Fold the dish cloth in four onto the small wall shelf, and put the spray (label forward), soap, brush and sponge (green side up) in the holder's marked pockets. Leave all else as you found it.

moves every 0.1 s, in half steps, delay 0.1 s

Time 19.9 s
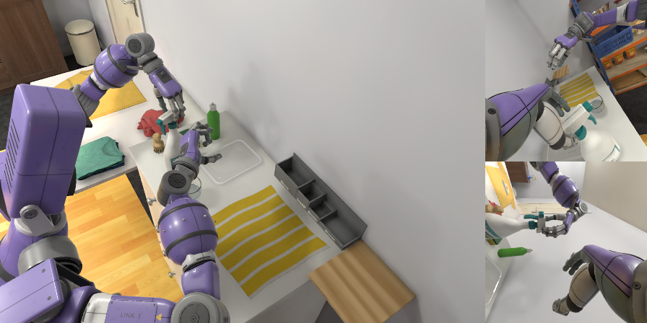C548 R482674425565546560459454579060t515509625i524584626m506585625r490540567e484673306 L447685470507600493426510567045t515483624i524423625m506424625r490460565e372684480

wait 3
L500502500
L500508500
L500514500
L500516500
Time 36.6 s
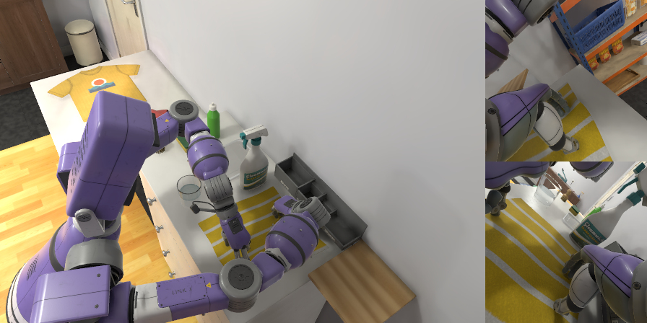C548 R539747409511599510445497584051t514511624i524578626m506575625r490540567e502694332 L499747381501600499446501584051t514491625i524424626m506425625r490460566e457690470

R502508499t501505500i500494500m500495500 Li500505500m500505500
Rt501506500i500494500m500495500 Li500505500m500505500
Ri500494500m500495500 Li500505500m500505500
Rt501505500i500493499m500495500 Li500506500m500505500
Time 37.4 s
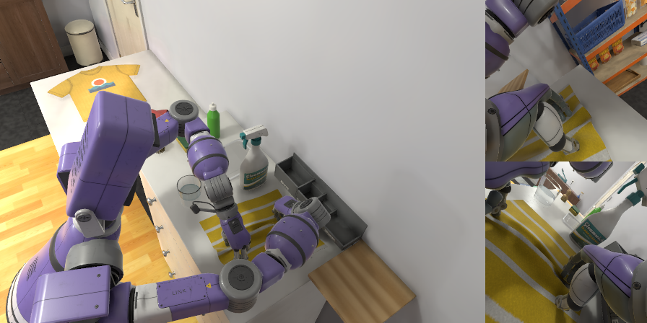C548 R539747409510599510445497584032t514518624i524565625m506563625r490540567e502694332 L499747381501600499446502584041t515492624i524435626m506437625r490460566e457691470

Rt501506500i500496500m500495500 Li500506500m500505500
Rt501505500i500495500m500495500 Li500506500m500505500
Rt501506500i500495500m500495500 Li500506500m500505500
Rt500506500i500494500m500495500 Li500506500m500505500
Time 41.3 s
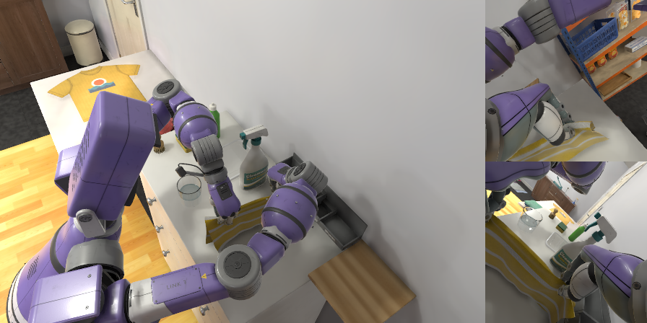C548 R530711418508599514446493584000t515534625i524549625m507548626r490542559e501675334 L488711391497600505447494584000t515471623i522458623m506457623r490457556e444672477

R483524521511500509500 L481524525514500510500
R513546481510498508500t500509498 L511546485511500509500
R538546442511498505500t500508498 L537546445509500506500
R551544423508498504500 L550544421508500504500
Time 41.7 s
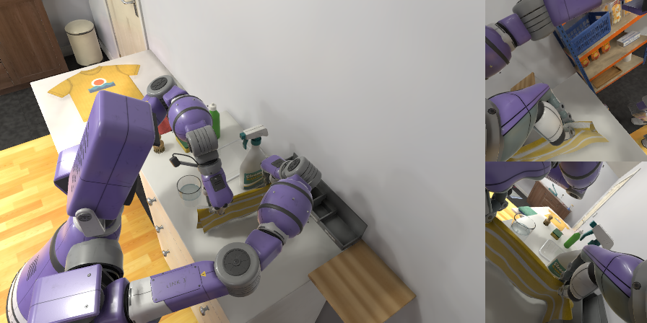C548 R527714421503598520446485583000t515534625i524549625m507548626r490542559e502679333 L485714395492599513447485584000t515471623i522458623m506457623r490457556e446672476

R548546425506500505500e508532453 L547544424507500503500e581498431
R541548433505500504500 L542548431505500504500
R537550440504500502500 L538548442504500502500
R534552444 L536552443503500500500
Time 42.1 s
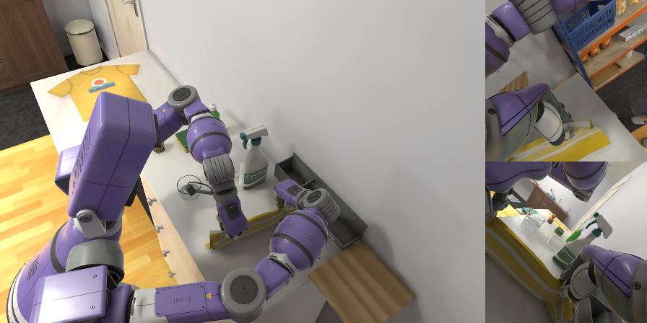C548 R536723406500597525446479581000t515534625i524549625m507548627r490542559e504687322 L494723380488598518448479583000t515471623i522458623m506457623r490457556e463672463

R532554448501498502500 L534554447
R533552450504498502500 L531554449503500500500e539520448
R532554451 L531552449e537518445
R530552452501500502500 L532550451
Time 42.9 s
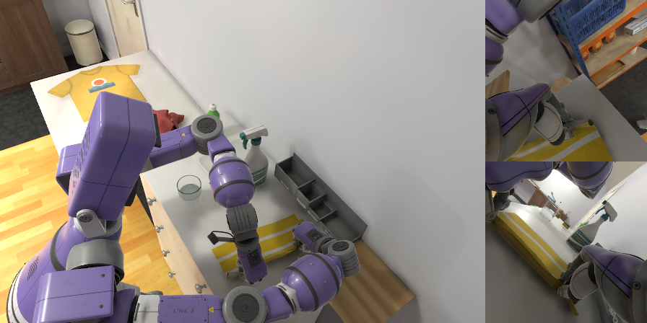C548 R549744386498596529446474580000t515534625i524549625m507548627r490542559e503699319 L507744360486597522449474582000t515471623i522458623m506457623r490457556e479681440

hold
hold
hold
R502500499m499497498 L502500496496500498500m499501499
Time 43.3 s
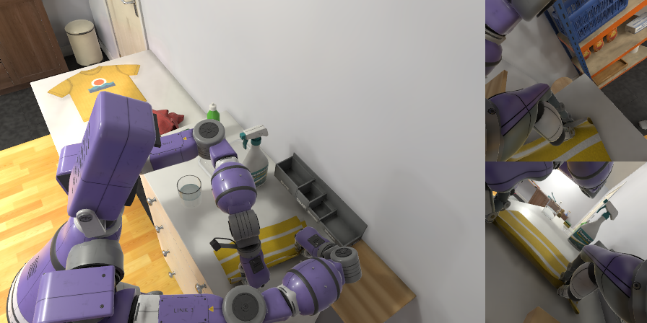C548 R550745384498596529446474580000t515534625i524549625m507548627r490542559e503700320 L508746358487597522449474582000t515471623i522458623m506457623r490457556e480683438

R504498495t500504499i500502501m500503499r500499502 L504500492492500496500t501496499i501494502m500495501r500500502
R504496495t500495499i501514502m500514499r500499505 L504500492488500494500t500502500i503484503m500482502r500501505
R504496495t500490499i500516500m500521499r500498506 L504498492487500492500t500506501i502476503m500479502r500500507
R505496494t500488500i501519501m500519500r500499505 L506498491487500492500i502479501m500478501r500501505
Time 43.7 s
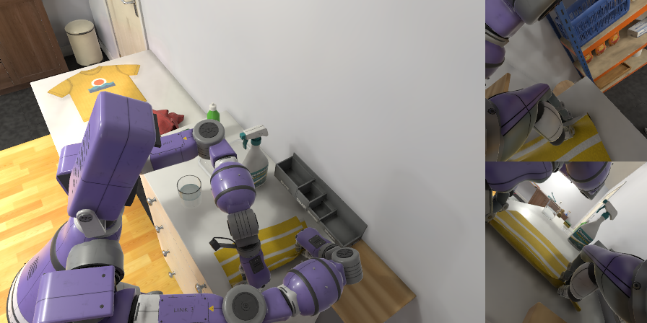C548 R551745383498596529446474580006t515533624i524554627m507555625r490541562e503699320 L509746356490598516448481583006t515470623i524450625m506447625r490458559e480684439

R505496494t500492500i499509498 L506498491487500492500i500485500r500501505
R504496495i499508499 L504500492488500494500r500502503
R502496496 L505500494491500494500
R502498496 L504500495495500496500
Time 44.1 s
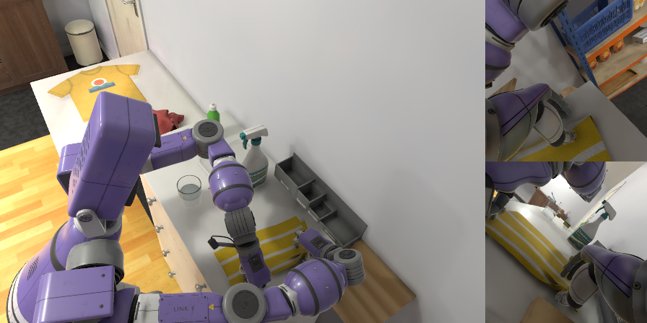C548 R552744382498596529446474580031t515524624i524568626m507570626r490540566e503699321 L510745354495600508447491584031t515476624i524431626m506430625r490460565e478686442

hold
R500500500
hold
hold
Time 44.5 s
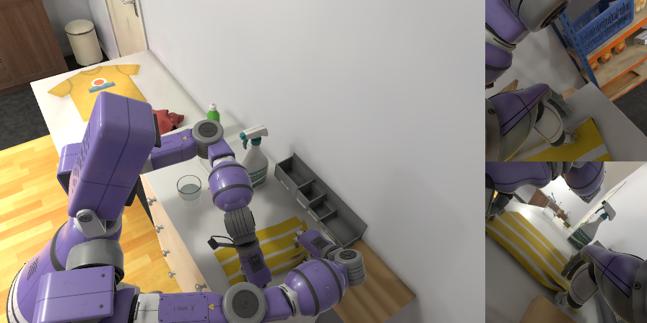C548 R552744381498596529446474580032t515523624i523570626m507570626r490540566e503698321 L511745354496600506447493585031t515477624i524430626m506430625r490460566e478687442

hold
Rt500495500i500505500m500505500 L504500492493500497500t500505500i500495500m500495500e500500497
Rt500489500i500511500m500511500 L512500482488500494500t500511500i500489500m500489500
Rt500487500i500513500m500513500 L518496473486500490500t500514500i500486500m500486500
Rt500490500 L520488469486500490500t500510500m500490500
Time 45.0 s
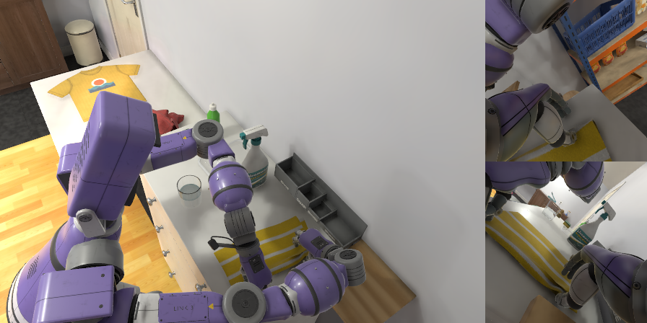C548 R552744381498596529446474580041t515519624i523575626m507575626r490540566e503698321 L512745352498600502447497585040t515481624i524426626m506425625r490460566e478687442

L516466474
R500496500 L510446486500498500500
R498482501496500498500 L507440500503492505500
R497464502491502494500 L507450510502484506500
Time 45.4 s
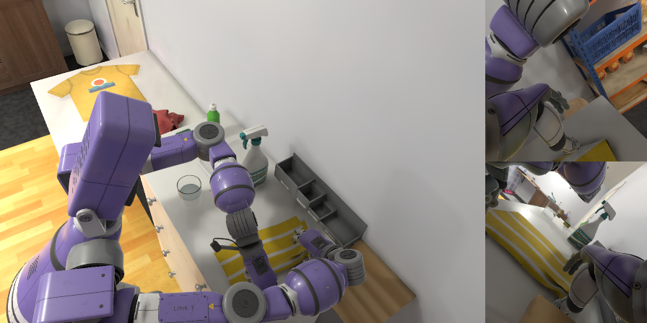C548 R552744382498596529446474580060t515509624i523584626m507584626r490540566e503698321 L515739347502600497447504585060t515490624i524416626m506416625r490460566e479686440

R495446503487506492500e505458462 L504472524499474506500e495472513
R494440502484510494500 L504490534495466503500
R490456500488522501500 L504500541493462505500
R488484496493532507500 L504504541492462506500
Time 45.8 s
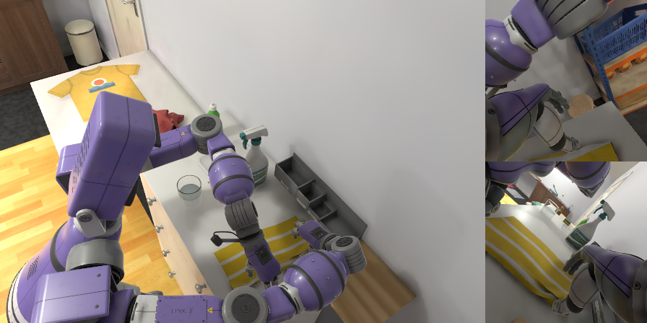C548 R551734382503598521448484584060t515509624i523584626m507584626r490540566e504691315 L516732351499600496433502574060t515491624i524416626m506416625r490460566e478681443

R486498490495536511500 L505504538493462505500
R486500490496538512500 L505504538492462503500
R484502491496538512500 L503502539492464503500
R485504493496538512500e491486452 L503504539492464503500e484502523
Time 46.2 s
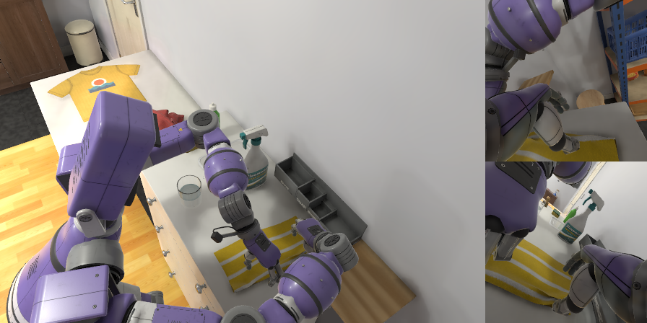C548 R548732380501599515471486595060t515509624i523584626m507584626r490540566e503689303 L517733359498599490415503553060t515491624i524416626m506416625r490460566e475682449

R485502493496536512500 L505502538492464503500e486500522
R484502491496538512500 L505502538492462503500e486502522
R484502491498538511500 L503504539492462503500
R485502493498538511500 L503504539493462500500
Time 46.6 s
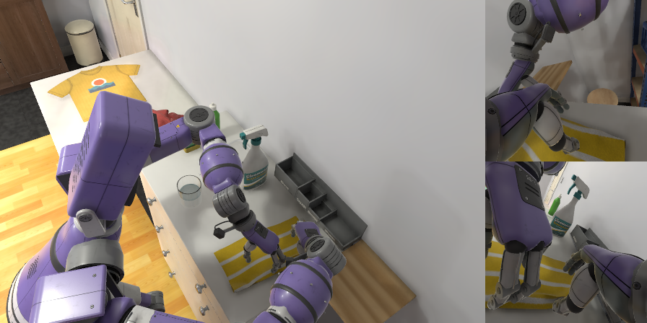C548 R545733379496599513498487599060t515509624i523584626m507584626r490540566e501686294 L518733367499599484404504529060t515491624i524416626m506416625r490460566e472683454

R484504491499538513500 L503504539493464500500
R486504490501538512500 L503502539492462499500
R486502490504538512500 L500502539492464499500
R484502491504538512500 L502502538493464497500
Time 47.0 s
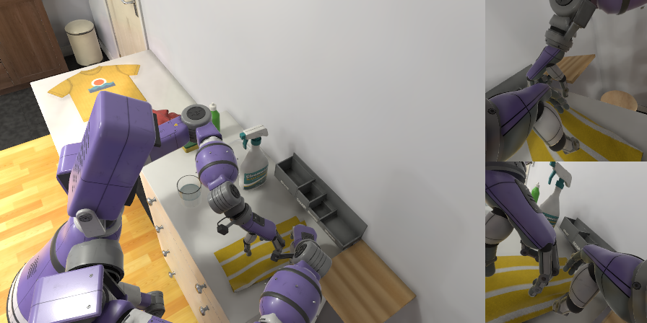C548 R542733377492599514526489596060t515509624i523584626m507584626r490540566e498683287 L519734375504597478400505502060t515491624i524416626m506416625r490460566e469685458

R483502490504538512500e486468476 L503502539493462497500e491504511
R484502491504538512500e485464479 L502504538493462497500e493502507
R485502489506538513500e485466481 L502504538493462497500e495504506
R484504491506538513500 L501504536493464497500
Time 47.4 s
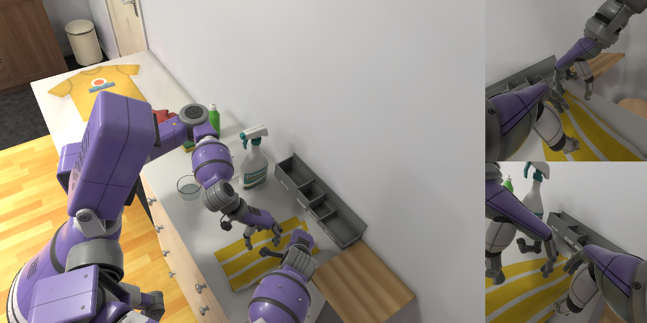C548 R538734375488597520555490583060t515509624i523584626m507584626r490540566e495675281 L520734383513596475404506472060t515491624i524416626m506416625r490460566e466687461

R483504490505538511500 L501504536492464499500
R484502491505538511500 L503502532493468497500
R484502491505536511500 L503502525496476498500
R486502490504534512500 L501502516497484500500
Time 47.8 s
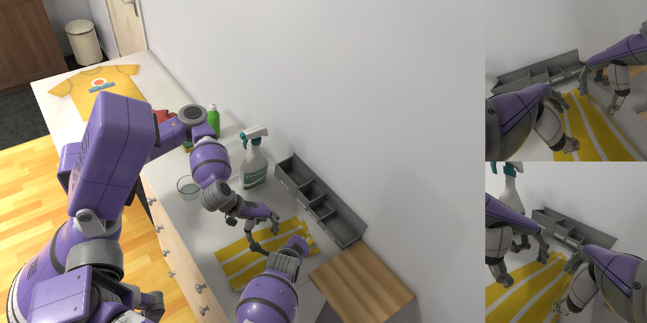C548 R535734374487595527573491568060t515509624i523584626m507584626r490540566e493670279 L520735390520594473412505452060t515491624i524416626m506416625r490460566e465689462

R490502492503526508500
R495502496503518505500 L500502503500498500500
L500500500
hold
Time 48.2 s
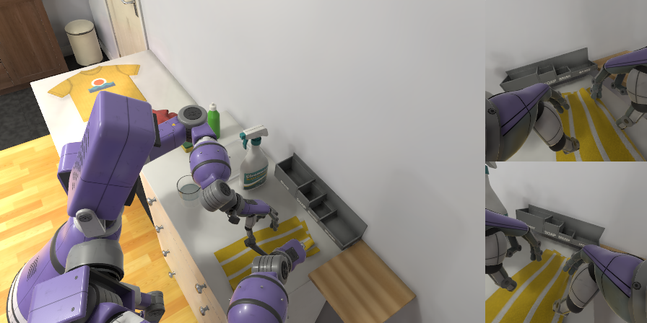C548 R533735372487594532586494551060t515509624i523584626m507584626r490540566e491669277 L521735392523594474416505446060t515491624i524416626m506416625r490460566e465689463

hold
R497510500498504501500 L501508502500506500500
R494520499498510501500e505504507 L503520505500510500500
R491530501500516500500e506512505 L507532510500516500500
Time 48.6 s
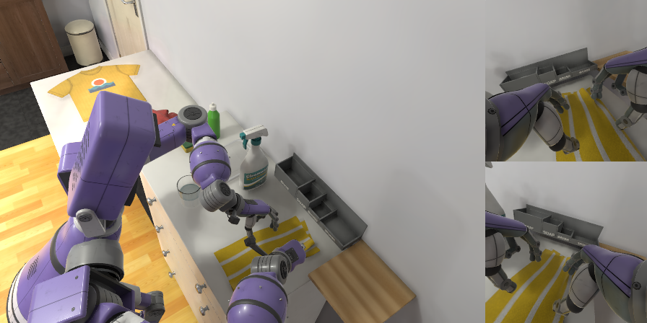C548 R532736372487594532587495550060t515509624i523584626m507584626r490540566e492670278 L521736392522594473415505448060t515491624i524416626m506416625r490460566e464690464

R492536503500520500500 L508536511500518500500
R494538502500516500500 L504538509500514500500e484514516
R498534501 L503532505500508500500
R500530500500502500500 L500528500
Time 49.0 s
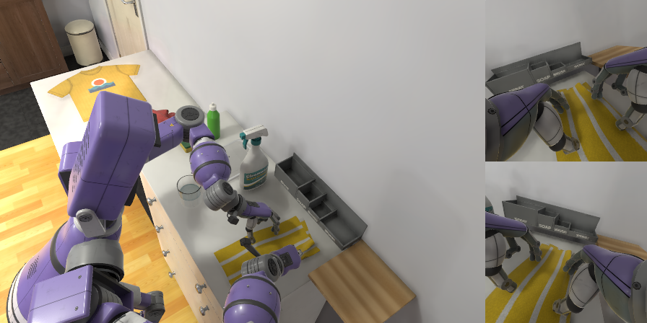C548 R531742373490594533592495540060t515509624i523584626m507584626r490540566e493674278 L522742394519594471410505456060t515491624i524416626m506416625r490460566e461693466

R500524500 L500526500
R498514501 L500516500
hold
R500508500
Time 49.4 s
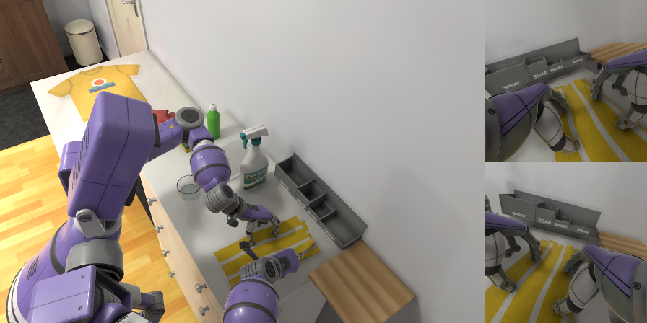C548 R531746373491594533592495539060t515509624i523584626m507584626r490540566e494677279 L522746394519594471410505458060t516491624i524416626m506416625r490460566e461695467

Rm499500500 Lt499500500
Rt500504501i500498500m499497500 Lt499496500i500502499m500503500
Rt500506500i500496500m500495500 Lt499494500i500504500m500505500
Ri500495500m500495500 Li500505500
Rt500505500i500496500m500495500 Li500505500m500505500
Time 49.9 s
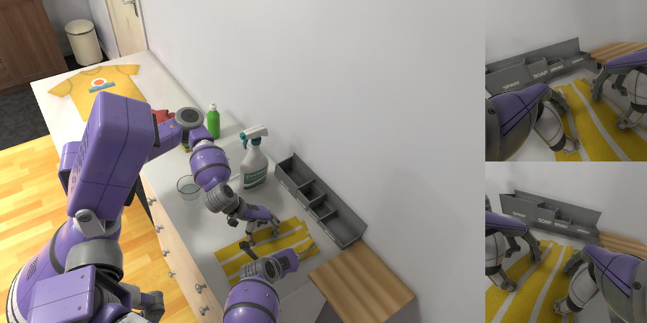C548 R531746373491594533592495539056t515511625i523581626m506582625r490540566e494677279 L522746394519594471410505458056t516489624i524418625m507418625r490460566e461695467

Rt500505500i500495500m500495500 Lt499495500i500505500m500505500
Ri500495500m500495500 Li500505500
Rt500505500i500495500m500495500 Lt499495500i500505500m499505500
Ri500494500m500495500 Li500505500m499504500
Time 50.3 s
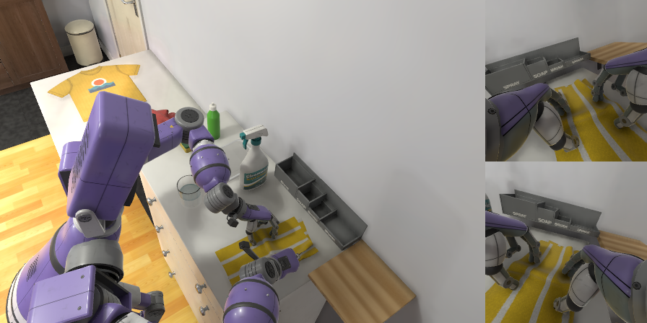C548 R531746373491594533592495539049t515513624i523576626m507577625r490540566e494677279 L522746394519594471410505458048t517487624i524424625m507422625r490460566e461695467

Rt499505500i500494500m499495500 Lt498495500i500505500m499504500
Rt499505500i500494500m499495500 Li500505500m500504501
Rt499505500i500494500m500495500 Lt498495500i500505500m500504501
Rt499505500i500494500 Lt498495500i500505500m500504501
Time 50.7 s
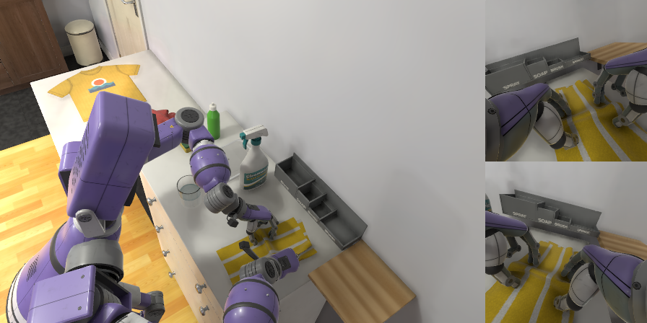C548 R531746373491594533592495539040t516516625i523569626m506572625r490540566e494677279 L522746394519594471410505458040t517483624i524430625m506426625r490460566e461695467

Rt499506500i500494500m500496501 Lt499495500i500505500m500505500
Ri500494500m500496501 Lt499495500i500505500m500505500
Rt499507500i500494500m500495501 Lt499495500i500505500m500505500
Rt499506500i500494500m500495500 Lt499495500i500506500m499505500
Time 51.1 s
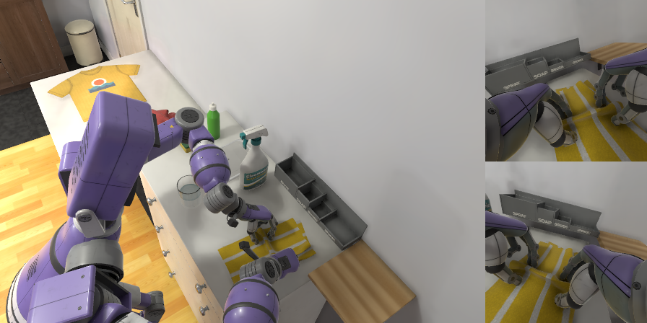C548 R531746373491594534592495539029t516521625i523562626m507568625r490540566e494677279 L522746394519594471410506457030t516478625i524436626m507430625r490460566e461695467

R499508498t500506500i500494500m499495500 Lt499495500i500506500
Rt500507500i500493500m499495500 Lt499495500i500506500m499504501
Rt500507499i500493499m499495500 Lt499495500i500506500m500504501
Rt500506500i500493499m500496501 Lt499495500i499506500
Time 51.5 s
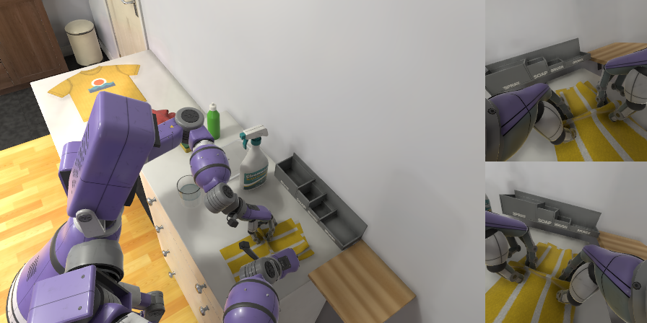C548 R531746373491594534592494539016t515527625i524555626m506562625r490540566e494677279 L522746394519594471410506457019t516473625i524443626m506435625r490460566e461695467

Rt500506500i500494499m500496501 Lt499495500i499506500m500504501
Rt500505500m500496501 Lt499494500i500506499m500504501
Rt500506499m500496500 Lt499494500i500506499m500504501
Rt500507499m500495500 Lt499493499m500498500
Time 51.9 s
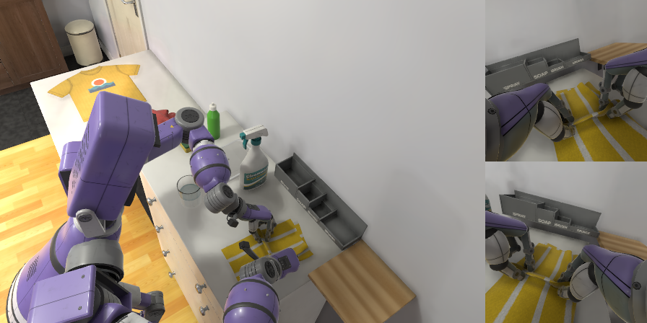C548 R531746373491594534592494539004t515533625i524548625m506557625r490540566e494677278 L522746394520594471410506457008t516468625i524449626m507440625r490460566e461695467

Rt500508499 Lt499492499
Rt500503500m500496501 Lt499496499m499500500
Rt500504499m500500501 Lt500492498i498504499m499504500
Rt500509497i499496498m500498499r500500499 Lt500488496i498506498m499506499r500500497
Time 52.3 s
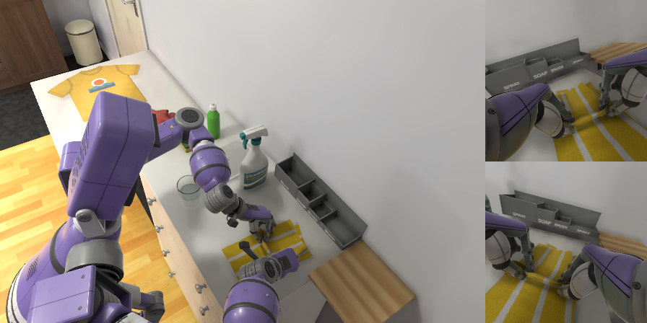C548 R531746373491594534592494539002t515534626i524549625m507553625r490540566e494677278 L522746394519594471410506457005t516465625i525451625m507439624r490460566e461695467

Rt501514496i498494498m499497498r500500497 Lt501485495i497507497m500506498
Rt501517495i497493498m499495498 Lr500500497
Rr500500497 Lr500500497
Rr500500497
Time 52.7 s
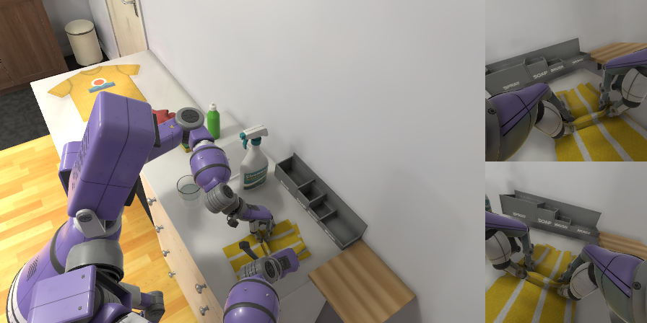C548 R531746373491594534592495539001t516535625i524549625m506552624r490540564e494677279 L522746394519594471410506457001t516463625i524450626m506444623r490460563e461695467

Lr500500497
Rr500500497 Lr500499497
Rr500501497
Lr500499498
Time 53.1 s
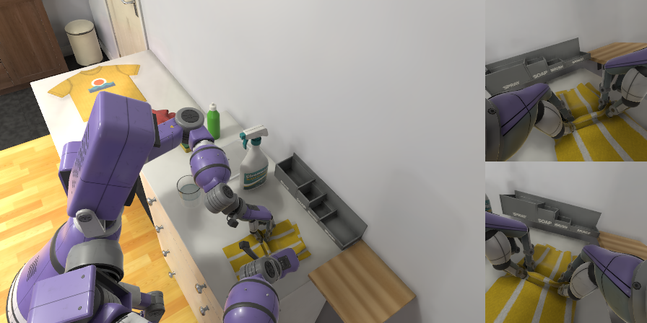C548 R531746373491594534592495539000t515535625i524549625m506552625r490540561e494677279 L522746394519594471410505457001t516463625i524449626m506444623r490460559e461695467

Rr500501497 Lr500499498
Rr500501498
Lr500499499
Rr500501499 Lr500499499
Rr500501499
R500506497r500501499 L498506501
R500490497 L498490501
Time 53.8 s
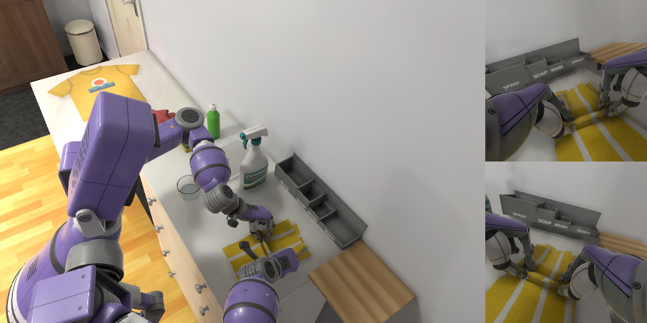C548 R531746373491594534592495539000t515535625i524549625m506552625r490543556e494677279 L522746394519594471410505457001t516463625i524449626m506444623r490457556e461695467

R500470497 L500470500
R500442497e488458494 L500442497e503464498
R500424493500498500500e482446491 L497422492500498500500e505452497
R500412486498494501500 L496412483498496501500e512448486
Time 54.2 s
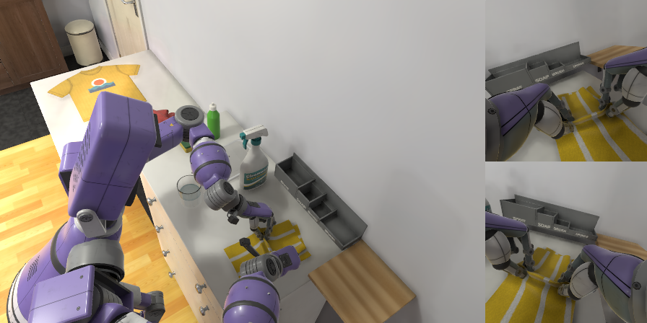C548 R531740373491594533592495539000t515535625i524549625m506551625r490543556e492673278 L522741393519594471410505457001t516463624i524450626m506445623r490457556e461692467

R501410477498490504500 L495410475498492504500e520448476
R503408466498486504500 L494410463499490506500e530446462
R507410458498484504500 L497410453498488504500e535446452
R516422443498486504500 L508424438500490503500e544450433
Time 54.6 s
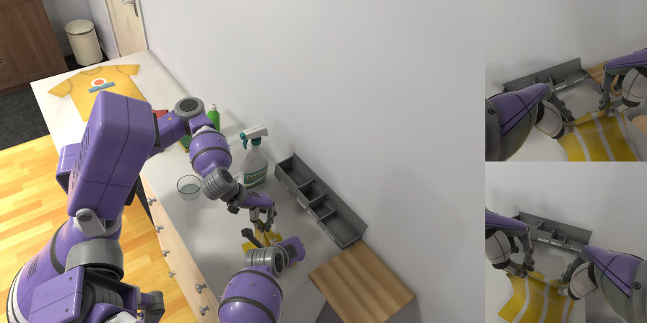C548 R531722368488594532589497545000t515535625i524549625m506551625r490543556e486662274 L521722389519594471412503453001t515463624i524450626m506445623r490457556e465681462

R530432431500488503500 L522434426500490503500
R544456416 L537456413501494502500t501488496
R554476409500496500500 L548474408502496499500
R558490408500498497500 L555488408502498496500e541488401
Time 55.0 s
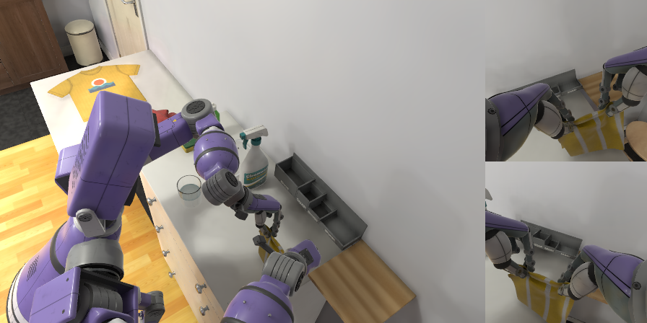C548 R537708354484594530586498551000t515535625i524549625m506551625r490543556e480664266 L525708374519594472415501447001t515463624i524450626m506444623r490457556e474672447

R559494410502500496500 L559494410e532490402
R565498411502502496500 L566500413503498493500e525494400
R569504418504502495500 L571504419504498492500
R576518445505504489500 L577518446506496488500
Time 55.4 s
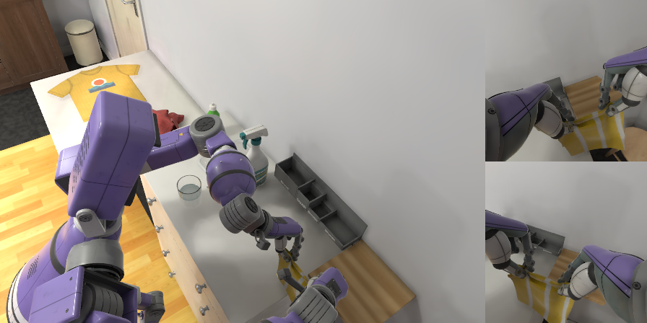C548 R549706336485594531586496552000t515535625i524549625m506551625r490543556e478669261 L537706355521594474416503446001t515463624i524450626m506444623r490457556e481670426

R581530476509506484500e520518515 L582530477509494484500
R581538505509508482500 L582538506511494480500
R577540520511508480500 L579542523510494479500
R571540529510508483500 L576542532510492479500e507540485
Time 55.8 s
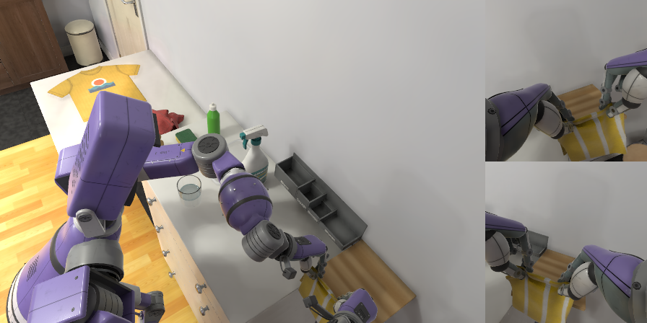C548 R567712330497593538587484547000t515535625i524549625m506551625r490543556e484675265 L555712349532593481419516443001t515463624i524450626m506444623r490457556e484675410

R568536531510508483500 L569538532509494482500e509546484
R564532533509508484500 L567536534509494484500e505554487
R560530534508506487500 L564532536510494486500e501548487
R558528535508506487500 L560532537508496487500
